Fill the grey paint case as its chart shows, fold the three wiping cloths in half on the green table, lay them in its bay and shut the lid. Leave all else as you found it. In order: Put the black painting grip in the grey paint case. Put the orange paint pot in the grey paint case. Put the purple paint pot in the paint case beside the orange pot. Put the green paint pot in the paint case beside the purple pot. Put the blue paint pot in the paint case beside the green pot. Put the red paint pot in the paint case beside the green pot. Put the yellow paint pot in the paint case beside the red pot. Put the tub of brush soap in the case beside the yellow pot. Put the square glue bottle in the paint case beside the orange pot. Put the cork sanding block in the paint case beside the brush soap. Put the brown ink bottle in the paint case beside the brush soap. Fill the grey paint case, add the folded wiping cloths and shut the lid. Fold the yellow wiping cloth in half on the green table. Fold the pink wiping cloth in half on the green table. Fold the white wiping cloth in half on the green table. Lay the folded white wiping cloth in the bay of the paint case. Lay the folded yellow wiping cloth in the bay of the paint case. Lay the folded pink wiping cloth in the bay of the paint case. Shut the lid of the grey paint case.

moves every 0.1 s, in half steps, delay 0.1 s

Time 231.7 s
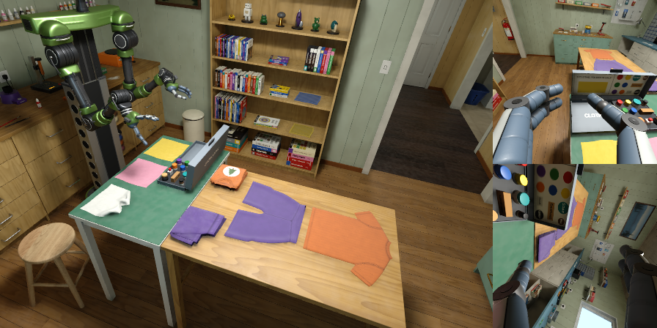C536 R388700577586531459542411519126t500425646i512574647m488574647e287721635 L416698690585534460458500409036t500527646i512474647m488474647e306725748

B509472543
B505481529
B503491514
hold
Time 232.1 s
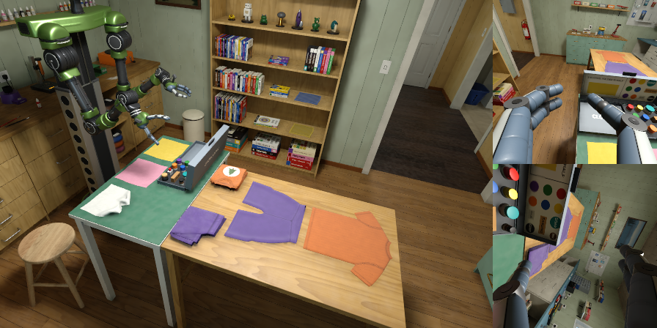C536 R402700581590531471539411524126t500425646i512574647m488574647e295721625 L415698696590534472471500404036t500527646i512474647m488474647e298725739

hold
hold
hold
hold
